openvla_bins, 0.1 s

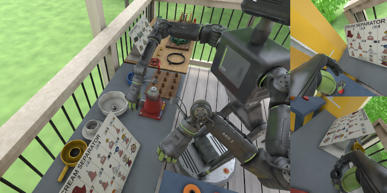R -56 61 1075, 2 70 72, -46 64 -61, 25, tips 15 26 124, 25 66 126, 6 67 125, -10 42 56, -22 42 51. L 82 220 676, -3 72 70, 79 -41 46, 17, tips 15 -31 124, 24 -63 125, 6 -63 125, -10 -40 66, -21 -39 60. Base. Camera 964, -1 -69 -72

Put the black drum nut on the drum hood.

135 116 126 127 111 111 27 128 128 128 128 128 128 128 128 128 128 128 128 128 128 128 128 128 128 128 128 128 46 128 128 128 128 128 128 128 128 128 128 128 128 128 128 128 128 128 128
